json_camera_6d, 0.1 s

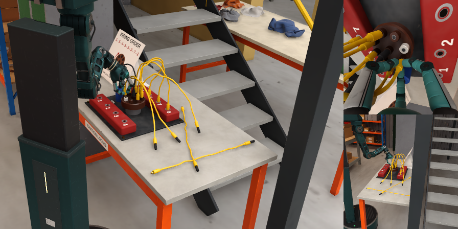R -240 -119 2134, 17 72 67, -97 0 24, 9, tips 0 -14 151, 10 6 150, -12 7 150. Base. Camera 1952, 6 -87 -50
{"arm": {"position": [-0.240, -0.119, 2.134], "rotation": [-0.176, 0.694, -0.698, -0.970, 0.000, 0.245], "gripper": 0.009, "thumb": [0.000, -0.014, 0.151], "index": [0.010, 0.006, 0.150], "middle": [-0.012, 0.007, 0.150]}, "base": [0.000, 0.000, 0.000]}

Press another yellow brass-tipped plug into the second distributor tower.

{"arm": {"position": [-0.241, -0.108, 2.141], "rotation": [-0.179, 0.682, -0.710, -0.971, -0.007, 0.238], "gripper": 0.017, "thumb": [0.000, 0.010, 0.136], "index": [-0.018, -0.010, 0.128], "middle": [0.017, -0.010, 0.128]}, "base": [0.000, 0.000, 0.000]}
